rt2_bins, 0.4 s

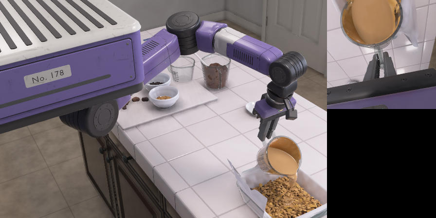R 791 -131 187, 0 30 -96, -100 0 0, 11. Camera 32 -1047 996, 37 77 -51, 88 -46 -7

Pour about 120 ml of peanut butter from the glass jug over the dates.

0 128 124 129 142 128 128 255
